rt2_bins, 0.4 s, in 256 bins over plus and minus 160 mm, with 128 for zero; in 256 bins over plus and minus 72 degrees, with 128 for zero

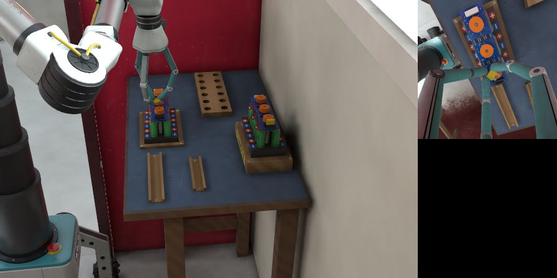R 421 -63 117, 0 5 -100, 60 -80 -4, 11, tips 0 -7 197, 14 5 198, -14 5 198. Camera 410 -1320 804, 10 83 -55, 99 -12 -1

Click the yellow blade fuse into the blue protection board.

0 130 122 131 156 132 117 255 128 128 128 128 128 128 128 128 128
